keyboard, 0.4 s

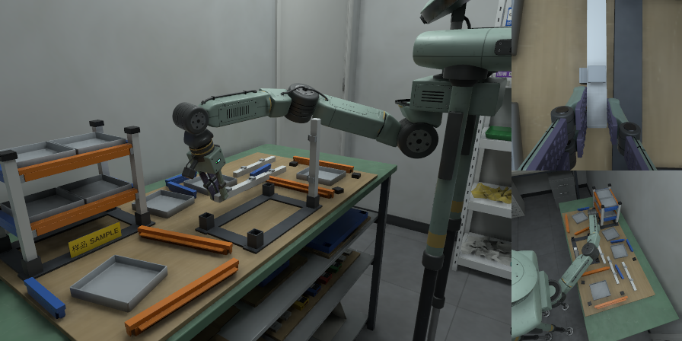R -109 386 979, 22 93 31, 81 0 -59, 19. Base. Camera 461, 0 31 95, 100 1 0

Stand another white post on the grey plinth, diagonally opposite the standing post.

> d2 r29 w4 k2 q15 j1 x10
